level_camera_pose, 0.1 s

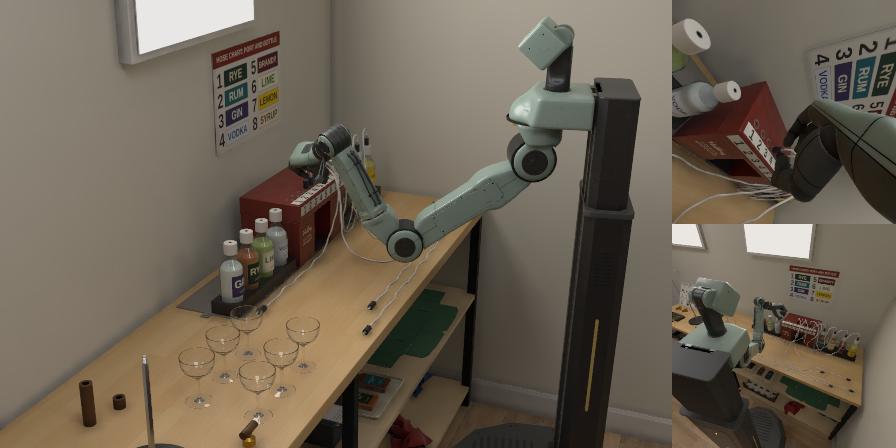R -64 850 2526, 23 76 61, -86 -14 49, 8, tips 22 37 129, 24 76 131, 8 53 89, -13 49 79. Base. Camera 1125, 0 37 93, 100 0 0
R484713882523576561414486549008t500500500i500500500m500500500r500500500 B500500500

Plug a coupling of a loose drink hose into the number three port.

R487721873513584553412485545008m500500499
